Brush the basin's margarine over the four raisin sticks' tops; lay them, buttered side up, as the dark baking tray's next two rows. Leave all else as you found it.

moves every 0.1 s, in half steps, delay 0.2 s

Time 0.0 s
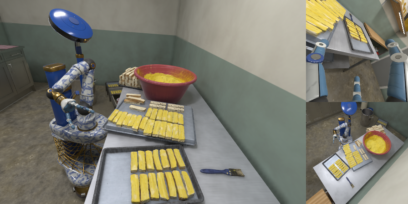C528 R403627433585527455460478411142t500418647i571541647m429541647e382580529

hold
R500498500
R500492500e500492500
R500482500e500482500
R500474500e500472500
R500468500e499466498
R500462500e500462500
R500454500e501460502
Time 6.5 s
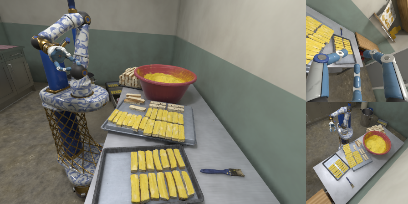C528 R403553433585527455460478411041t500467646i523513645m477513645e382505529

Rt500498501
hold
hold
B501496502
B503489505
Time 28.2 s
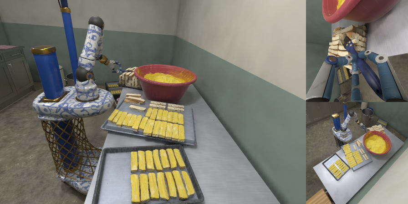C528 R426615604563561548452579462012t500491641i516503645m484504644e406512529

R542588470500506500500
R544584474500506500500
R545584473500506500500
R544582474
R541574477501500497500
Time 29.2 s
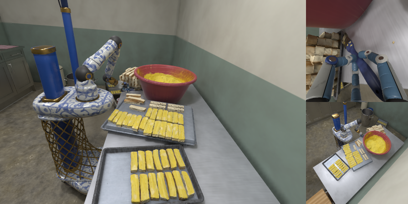C528 R446656592566559546452581466012t500491641i516503645m484504644e432543550

R506510498
hold
R500498500502498499500
hold
hold
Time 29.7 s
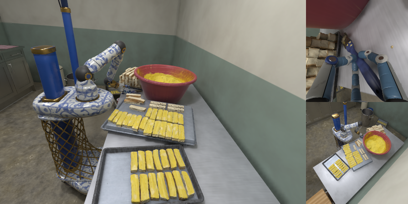C528 R448659591567557548453582467012t500491641i516503645m484504644e436547550

hold
hold
R500502500
R500506500e510514498
R500510500e519520495
R500512500e520522497
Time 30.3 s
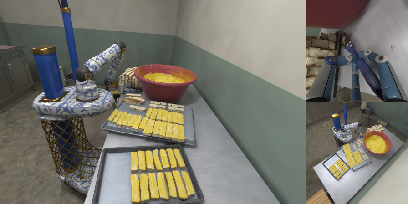C528 R448659591567557548454582467012t500491641i516503645m484504644e437549550

R500512500e518522498
R500512500e519522495
R500510500500500500500e516522496
R499510498e516520496
R499512498e518522496
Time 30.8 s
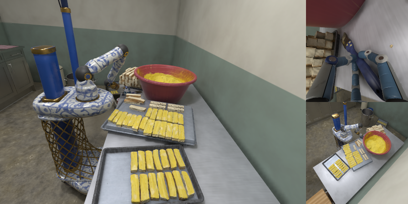C528 R448663591567557548453582467012t500491641i516503645m484504644e442554549

R500498500e498498501
Ri486500494m514500495
hold
Rm514499494
Ri486498494
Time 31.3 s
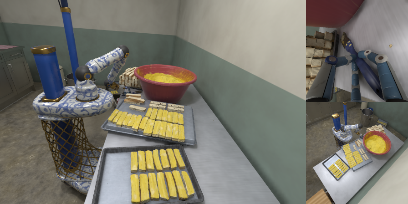C528 R448663591567557548453582467012t500491642i516503645m484503645e443555549

hold
Ri487496494m513496494
Rt500494502i493500497m507500497e505504496
R501498502t500481504i507508500m493508500e512506491
Rt500473505i517514502m483513502e516508490
R502496499t500477503i519515502m482514502e515508488
R502498499i517514502m483514502e510504492
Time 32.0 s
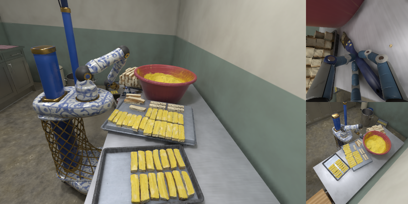C528 R448662592567557548453582467024t500479645i518506644m481506644e445556547

R503498501i514513501m486513501
R503498501i512513501m488513501
R503494501i510512501m490513501
R502488499i507512501m493512501
R502480499i504510501m496511501
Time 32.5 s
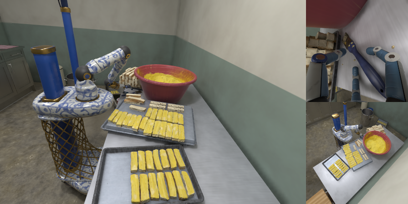C528 R449661592567557548453582467060t500461646i535515645m465515645e446555546

R500468500i501507501m499507501
R501460502i496498501m504499501
R503470501i494493500m506493500
hold
Ri496495500m504495500
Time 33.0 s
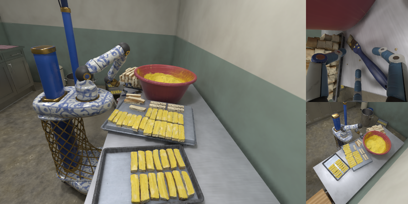C528 R449653592567557548453582467072t500461646i539526647m461526647e445547542

Ri498498500
R500498500
R500488500498504501500i499499500m501499500
R497478499497510503500
R494476500495520510500
